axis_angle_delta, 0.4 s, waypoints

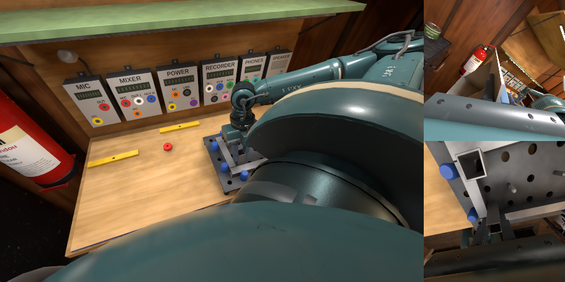R 229 -370 108, -17 10 -98, -51 -86 0, 25. L 294 539 409, 70 -71 -1, -62 -62 48, 3. Base. Head -49 48. Camera 81 -59 551, 44 -50 -74, -75 -66 0

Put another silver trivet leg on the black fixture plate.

right gripper: 3.8
left position: 0.0 0.0 0.1; rotation: -0.86 -0.51 0.01 0.8; gripper: 0.0
base: 0.0 0.0 0.0
